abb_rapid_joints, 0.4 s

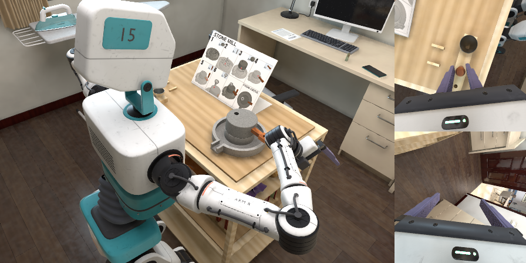R joints 120 71 -113 126 56 -82 -6, 518 -381 1005, 64 -32 -70, 63 -32 71, 128. L joints 131 88 -124 82 104 -91 -67, 403 546 933, 12 -23 -97, -88 -47 0, 35. Torso joints 313. Base. Camera -256 -682 1780, 48 59 -65, 80 -60 4
T_ROB_R: MoveAbsJ [120.0,70.7,-113.2,125.8,56.0,-81.6,-6.0], vmax, fine, tool0;
T_ROB_R: g_MoveTo 127.8;
T_ROB_L: MoveAbsJ [131.2,88.0,-124.4,81.7,104.3,-91.2,-67.4], vmax, fine, tool0;
T_ROB_L: g_MoveTo 35.4;
Set_torso [312.9];
Set_base [0.0,0.0,0.0];

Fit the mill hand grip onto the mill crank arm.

T_ROB_L: MoveAbsJ [131.4,87.8,-124.1,81.6,104.3,-91.8,-67.2], vmax, fine, tool0;
T_ROB_L: g_MoveTo 0.0;
Set_base [0.3,0.0,0.0];
